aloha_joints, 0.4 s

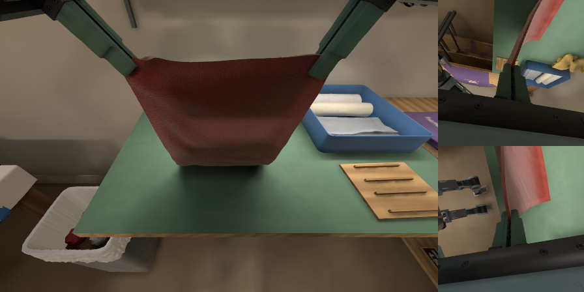R joints 148 38 -70 98 124 -101 -16, 441 -127 340, 0 34 -94, 100 -1 0, 3. L joints 151 45 -77 101 132 -84 157, 442 116 344, 0 -57 -82, 100 0 0, 3. Torso joints 311. Base. Head 0 45. Camera 225 0 414, 71 0 -71, 0 -100 0
[2.628, 0.791, -1.350, 1.769, 2.303, -1.464, 2.748, 0.03, 2.582, 0.662, -1.228, 1.708, 2.163, -1.758, -0.288, 0.02, 0.311, 0.000, 0.000, 0.000, 0.000, 0.786]

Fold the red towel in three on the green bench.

[2.683, 0.719, -1.322, 1.619, 2.335, -1.559, 2.740, 0.04, 2.663, 0.597, -1.227, 1.550, 2.197, -1.838, -0.323, 0.01, 0.310, 0.000, 0.000, 0.000, 0.000, 0.783]
